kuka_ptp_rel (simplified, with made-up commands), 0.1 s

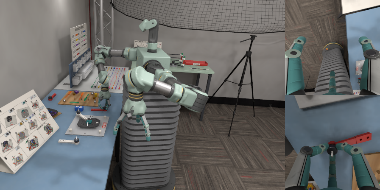R joints 89 32 -129 129 -138 71 -46, 332 -156 26, 0 0 -100, 66 -75 0, 22, tips 0 -19 146, 16 9 146, -16 9 147. L joints 93 110 -71 114 -138 142 -42, 204 579 304, 0 0 -100, 99 15 0, 142, tips 0 82 147, 71 -41 147, -71 -41 147. Torso joints 412. Base. Camera 321 1330 810, -17 -90 -41, -98 16 6

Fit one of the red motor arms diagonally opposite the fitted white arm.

R: PTP_REL {A1 0.90, A2 0.27, A3 0.39, A4 0.61, A5 0.84, A6 0.45, A7 0.07}
R: GRIP(6.6)
